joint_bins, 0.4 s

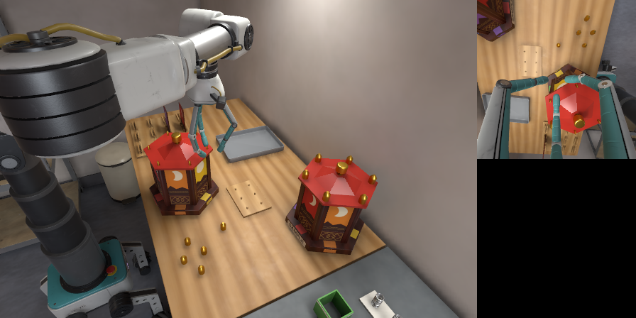R joints 105 63 -106 104 -85 86 70, 474 -283 236, 0 0 -100, -87 50 0, 40, tips 0 -26 199, 23 13 200, -23 13 199. Torso joints 443. Camera 254 -837 674, 38 68 -63, 88 -48 1

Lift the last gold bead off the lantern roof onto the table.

131 88 137 124 140 132 163 57 128 128 128 128 128 128 128 128 128 128
